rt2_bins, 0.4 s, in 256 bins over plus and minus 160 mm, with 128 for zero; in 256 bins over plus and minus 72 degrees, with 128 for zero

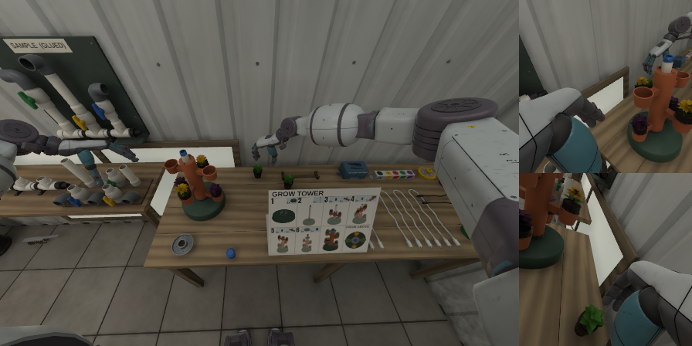R 779 -54 153, -2 1 -100, 52 85 0, 70, tips 22 13 153, 30 103 155, 5 103 155. L 613 539 281, -21 -37 -90, -87 50 0, 119, tips 22 14 152, 30 -130 154, 6 -130 154. Base. Camera 133 -3 785, 66 -2 -75, -4 -100 0

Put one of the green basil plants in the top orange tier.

0 132 121 120 128 127 128 105 128 128 128 128 128 128 128 128 128 128 128 128 128 128 128 0 128 128 128 128 128 128 128 128 128 128 128 128
